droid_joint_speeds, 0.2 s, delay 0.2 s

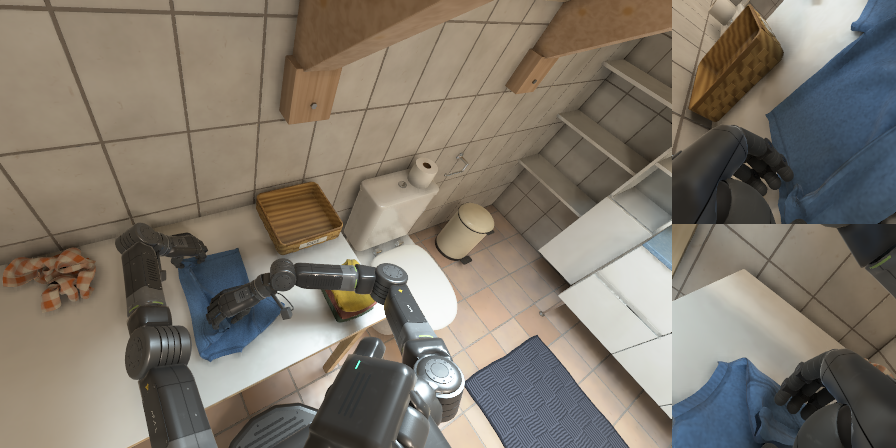R joints 68 27 -78 94 96 -41 -35, 445 77 39, 0 33 -94, 5 94 33, 36, tips 15 21 124, 21 72 125, 4 72 125, -12 73 122, -28 75 109. L joints 80 4 -35 14 74 -78 -90, 671 109 35, 11 -3 -99, -5 100 -3, 36, tips 15 -21 124, 21 -72 125, 4 -73 125, -12 -73 122, -28 -75 109. Torso joints 247. Base. Camera 82 175 994, 45 -47 -76, -48 -84 23

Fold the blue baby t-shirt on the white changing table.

[0.01, -0.01, -0.02, 0.03, -0.05, 0.02, 0.06, 0.63, 0.000, 0.000, 0.000, 0.000, 0.000, 0.000, 0.000, 0.000, 0.000, 0.000, 0.000, 0.000, 0.000, 0.000, 0.000, -0.20, 0.16, 0.04, 0.52, -0.07, -0.10, 0.25, 0.62, 0.000, 0.000, 0.000, 0.000, 0.000, 0.000, 0.000, 0.000, 0.000, 0.000, 0.000, 0.000, 0.000, 0.000, 0.000, -0.002, 0.008, -0.008, 0.00]
